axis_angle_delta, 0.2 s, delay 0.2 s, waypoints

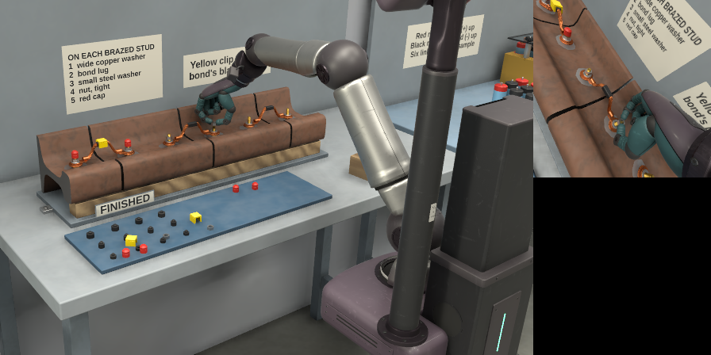R 685 56 914, 0 0 -100, 86 50 0, 2, tips 18 34 106, 19 58 108, 7 44 65, -10 40 59, -21 39 53. Base. Camera -711 1003 1539, 71 -57 -41, -61 -79 4

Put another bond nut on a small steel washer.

position: 0.0 0.0 -1.0; rotation: -0.59 0.69 0.42 0.1; gripper: 0.1; thumb: 0.1 0.3 -0.1; index: 0.1 -0.4 -0.2; middle: 0.0 0.0 0.0; ring: 0.0 0.0 0.0; little: 0.1 0.0 0.0
base: -0.1 0.0 0.0
